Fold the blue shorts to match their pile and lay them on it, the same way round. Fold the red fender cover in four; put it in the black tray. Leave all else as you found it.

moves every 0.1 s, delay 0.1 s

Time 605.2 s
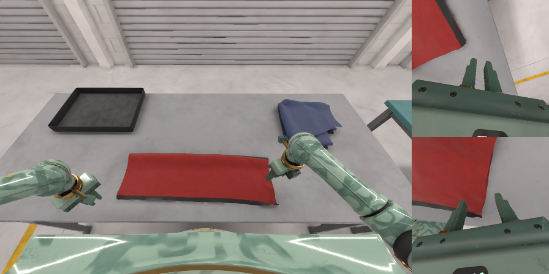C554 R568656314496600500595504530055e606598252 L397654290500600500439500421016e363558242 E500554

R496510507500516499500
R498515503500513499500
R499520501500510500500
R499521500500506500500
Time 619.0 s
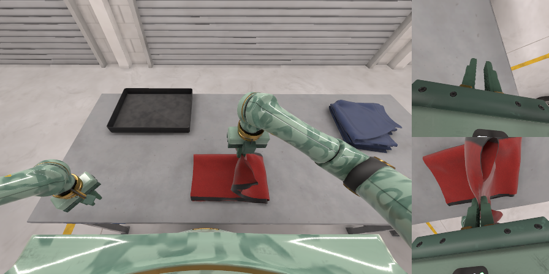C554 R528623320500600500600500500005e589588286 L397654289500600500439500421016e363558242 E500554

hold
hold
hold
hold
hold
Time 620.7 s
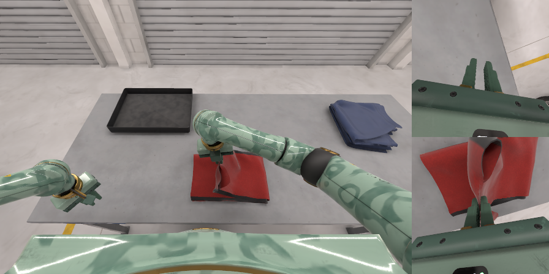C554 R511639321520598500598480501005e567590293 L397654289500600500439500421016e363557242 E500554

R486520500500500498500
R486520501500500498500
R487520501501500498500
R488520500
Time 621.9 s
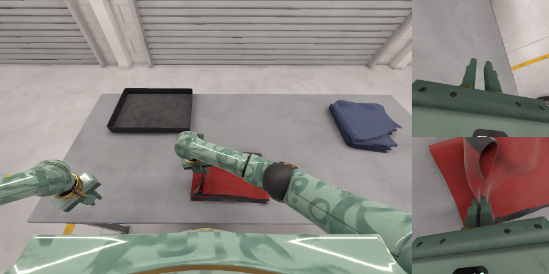C554 R497664322524597500597476500004e545595286 L397654289500600500439500421016e363558242 E500554

hold
hold
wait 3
R499502498
R498505497
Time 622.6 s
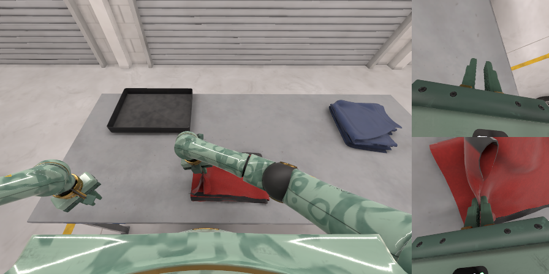C554 R497664322524597500597476500004e544595286 L397654290500600500439500421016e363558242 E500554

R497507495499500502500
R496509494499500503500
R497510494500500503500
R497509495500500503500
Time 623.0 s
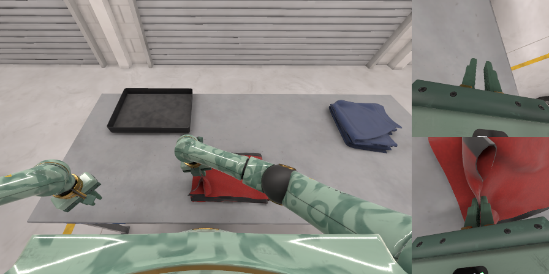C554 R495668320521598500598479500005e544596285 L397654290500600500439500421016e363558242 E500554

R498507496
R498505497500500502500
hold
hold
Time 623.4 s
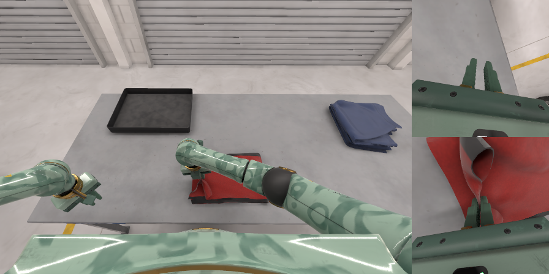C554 R494670318518598500598482500005e544597283 L397654290500600500439500421016e363558242 E500554

hold
hold
R500499500500500500516
R500499500500500501500
R500499500500500502500
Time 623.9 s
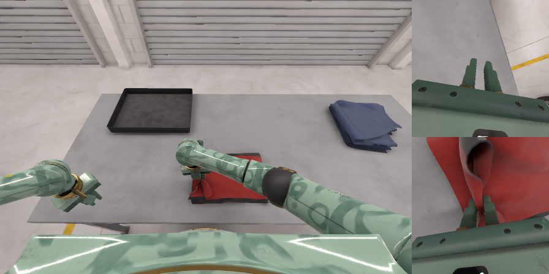C554 R494670319518598500598482501021e545597283 L397654290500600500439500421016e363558242 E500554

R498501499500500504500
R492502499500500507500
R486503499500500508500
R483502498500500509500
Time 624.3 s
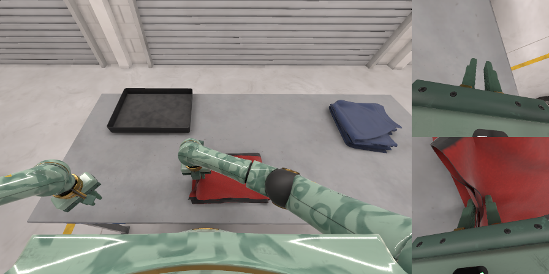C554 R492671318510600500600490501021e546598283 L397654290500600500439500421016e363558242 E500554

R481501498500500510500
R481501499500500510500
R480501499500500509500
R481499499500500508500
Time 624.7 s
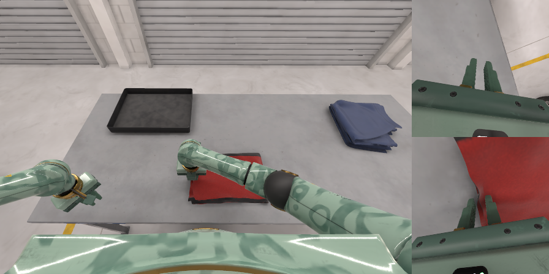C554 R483672318496600499600504501021e546599282 L397654290500600500439500421016e363558242 E500554

R483496499501500507500
R487487499501500506500
R491477499500500505500
R499467500500500504500e516498507
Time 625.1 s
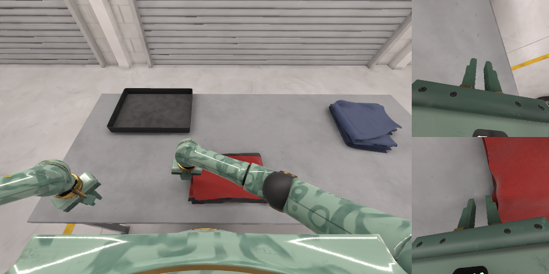C554 R477668317486599500599514501021e545599281 L397654290500600500439500421016e363558242 E500554

R507459499500500503500
R516457497
R524460495499500498500
R530468494499500495500
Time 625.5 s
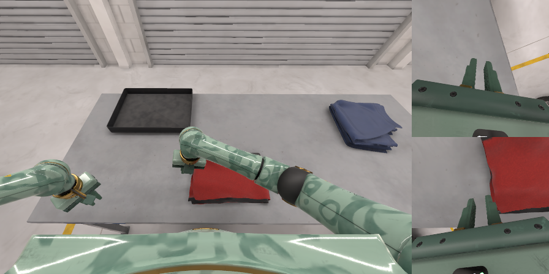C554 R481650317483598500598517501021e554598284 L397654289500600500439500421016e363557242 E500554

R531476495500500494500
R521487497500500495500
hold
hold
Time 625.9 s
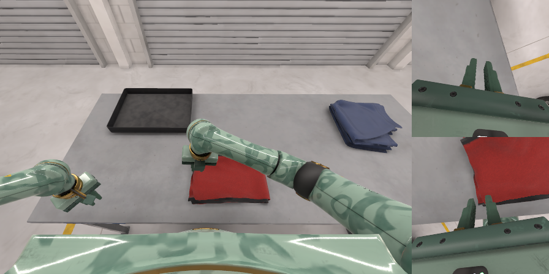C554 R491642315489599501599511501021e563596287 L397654289500600500439500421016e363557242 E500554

hold
R501499500
B494498500
B485495500
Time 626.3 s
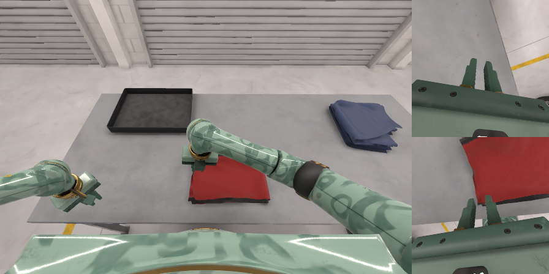C554 R491642315490599500599510501021e563596287 L397654289500600500439500421016e363557242 E500554

B474492500
B464489500
B455485501
B449483501
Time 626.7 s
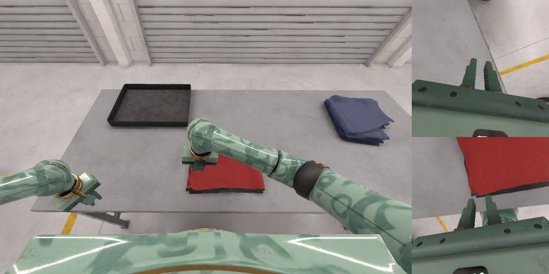C554 R491642315490599500599510501021e562596289 L397654289500600500439500421016e362557244 E500554

B443482500
B439480500
B437479501
B438480501
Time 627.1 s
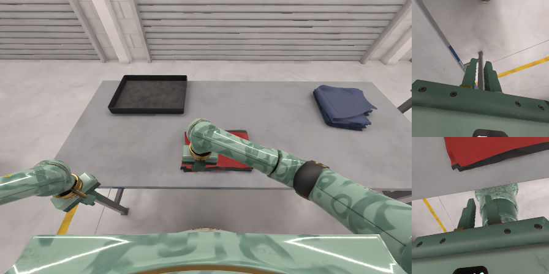C554 R491642315490599500599510501021e562596290 L397654289500600500439500421016e362558246 E500554

B440481500
B445482500
B451484501
B458487501
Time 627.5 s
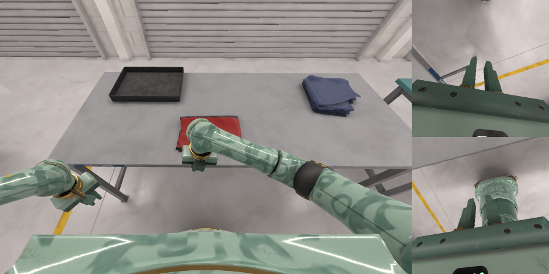C554 R491642315490599500599510501021e562596290 L397654290500600500439500421016e362558245 E500554

B467490500
B477493500
B488496500
hold
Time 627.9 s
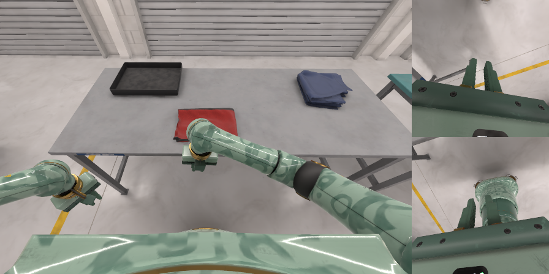C554 R491642315490599501599510501021e562596289 L397654290500600500439500421016e362558244 E500554

hold
hold
hold
hold
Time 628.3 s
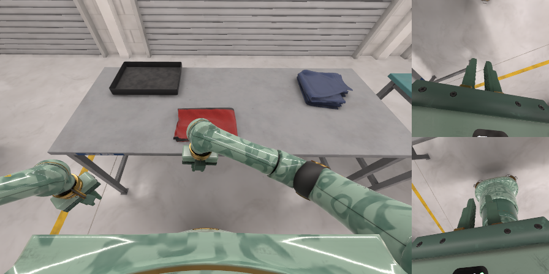C554 R491642315490599500599510501021e563596287 L397654289500600500439500421016e363557242 E500554

R506499505501497499496 L504496507501499500500
R513498512502493498500 L508493516503497499500
R519497518504489496500 L513489524504495498500
R523497521505487495500 L517487530504494498500
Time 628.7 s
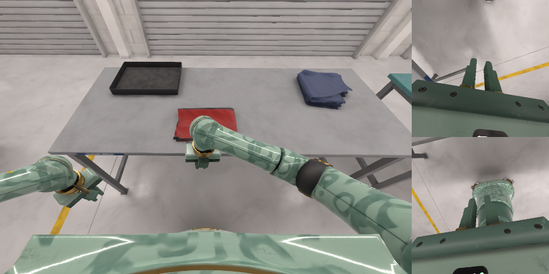C554 R495641318492600502599508508017e564595288 L399652294501600503441503419016e363558243 E500554

R524497523505486495500 L518486532505494499500
R523496523505486495500 L519487532506494499500
R522496523505486495500 L520487532506494498500
R521496523505485495500 L520488532505494498500
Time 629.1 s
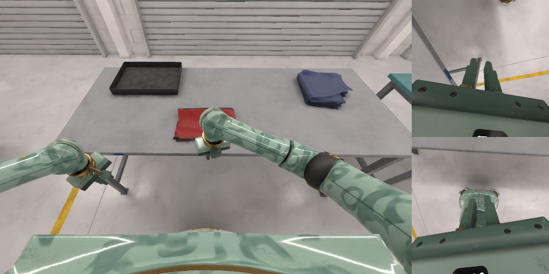C554 R505640328498600509596499529017e569591291 L407647308502599510449510414016e366564248 E500554

R520497523505486495500 L520489532505494498500
R518496524505486495500 L521489532505494498500
R517496524505486495500 L522489532506494498500
R515496523505486495500 L523490532506494499500
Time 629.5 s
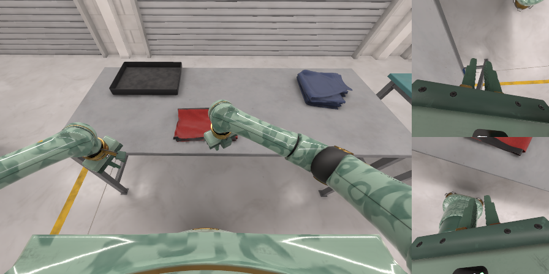C554 R513638339503599516587490549017e573588293 L416642322504598518458518411016e371571255 E500554

R512496523505486495500 L523490532505494499500
R510496524505486495500 L523491532505494498500
R508495525506486495500 L523492532506494498500
R507496524506486495500 L524493532506494498500
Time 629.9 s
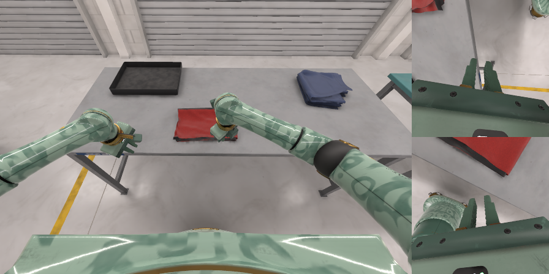C554 R518637350506597524573479565017e574585295 L426638337505596526467526409016e378578265 E500554

R506496524505486495500 L525493532506494498500
R505495525505485495500 L526493532506494498500
R505495524505485495500 L527493532506494499500
R505495523506486495500 L528493531505494499500
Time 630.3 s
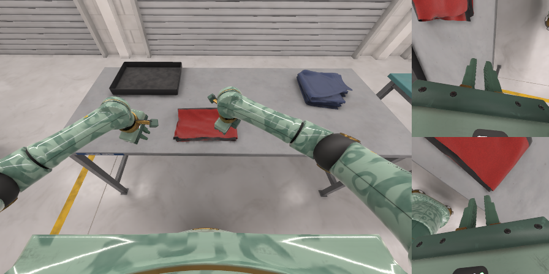C554 R521635361507594533555469578017e574582298 L437635351504594534476534409016e388582275 E500554

R505496523506486495500 L529493531505494498500
R504496524505486495500 L530494531506494498500
R504495524505486496500 L531494531506494498500
R504495523505485496500 L531494531506494498500
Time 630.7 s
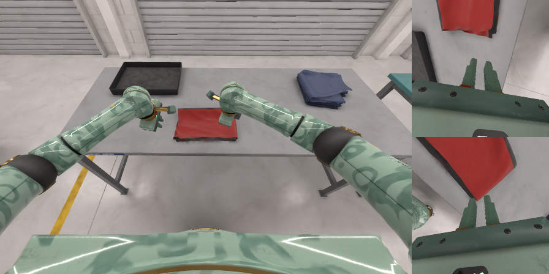C554 R523633371506591541535459584017e573579300 L450633365503591541485541410016e402585285 E500554

R504495523505485495500 L532495532506494498500
R503496522505486495500 L532495531506494499500
R502495520505487496500 L530496528506494499500
R501496517505488496500 L527497525505495498500
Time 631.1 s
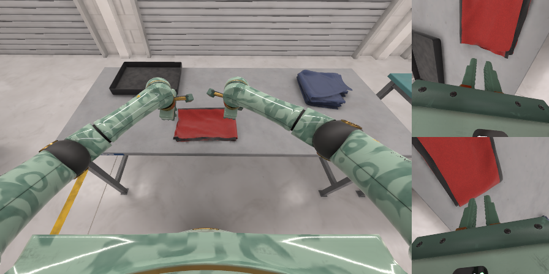C554 R524632381503587549513451586017e572575302 L463631379501587549495549413016e418584294 E500554

R501497514504491497500 L521498519504496499500
R501497510503494498500 L515498514503497499500
L507499507
hold
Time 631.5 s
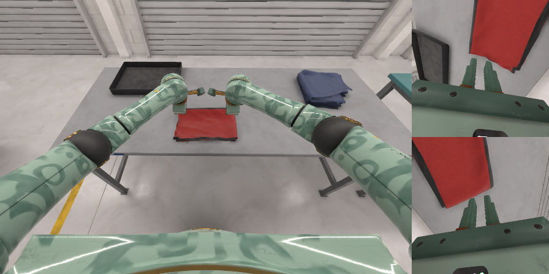C554 R525630387500585553500447585017e571574303 L472630387500585553500553415016e430581299 E500554

R499500499500500500500 L500500499
hold
hold
R501504500e499507499 L500504500e501507499
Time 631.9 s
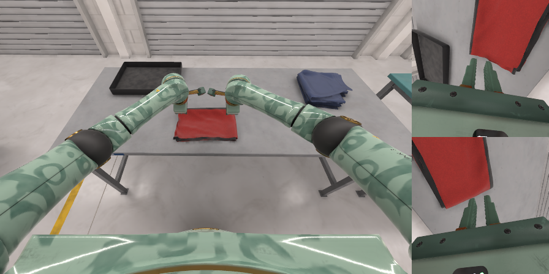C554 R524631387500585553500447585017e571574303 L472630387500585553500553415016e431581299 E500554

R500511500e499518498 L500511500e502516499
R500519499e499527498 L500519499e502525499
R500523500e498531498 L500524500e502528498
R500526500e497531498 L500527500e503528499
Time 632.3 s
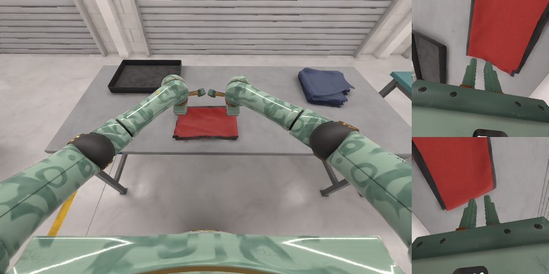C554 R525632386500585553500447585017e570575301 L472632386500585553500553415016e432581297 E500554

R500523500500500500500e499528499 L500523500e502526500
R500520499e500526500 L500519500e500525500
R500518499e501526500 L500518499e499525501
R500519500e501526500 L500519499e499525501
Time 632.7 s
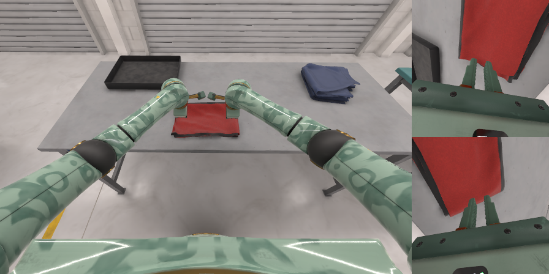C554 R525633384500585553500447585017e570579299 L472633384500585553500553415016e432584295 E500554

R500520500e501526501 L499520500e500525501
R500518500e501526501 L500518500e500526501
R500518499e501528500 L500517499e500526500
R500515499e501528500 L500515499e500526500
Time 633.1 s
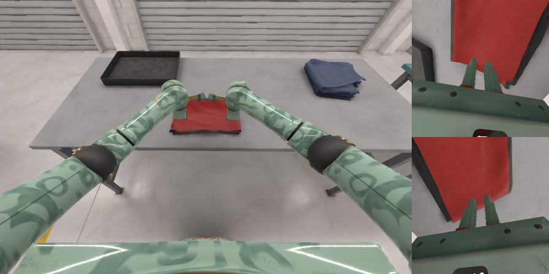C554 R525632381500585553500447585017e570581296 L472632381500585553500553415016e432586292 E500554

R500509500e501524500 L500509500e501523501
R500502500e499513500
hold
hold
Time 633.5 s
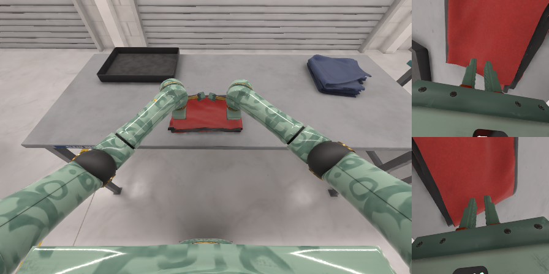C554 R525630379500585553500447585017e570585294 L472630379500585553500553415016e432590290 E500554

hold
hold
R500504501 L500504500
R500508501 L500508501
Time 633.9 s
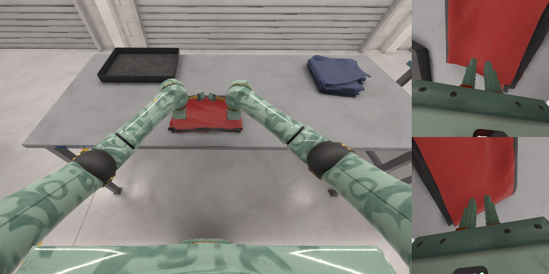C554 R525630379500585553500447585017e570585294 L472630379500585553500553415016e432589290 E500554

R500513502 L500513502
R500515503 L500515503
R500515503 L500515503
R500513503 L500513503
